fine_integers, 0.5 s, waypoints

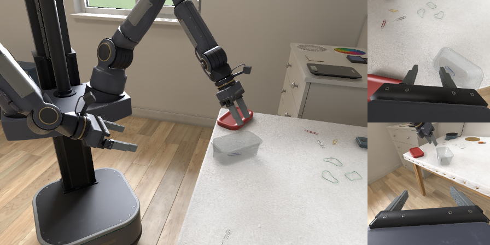R 460 91 850, 4 88 -47, 100 -5 0, 110. L 522 490 848, 50 27 -82, 48 -88 1, 56. Camera 1131 -119 1273, -75 46 -47, 51 86 3
46046,9111,84988,-16006,-15313,-9655,10983,52202,48983,84846,-27806,-7100,-8743,5580

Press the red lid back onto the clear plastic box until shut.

46042,9143,84982,-16009,-15316,-9652,10983,49381,51614,84793,-29518,-2144,-9361,6480
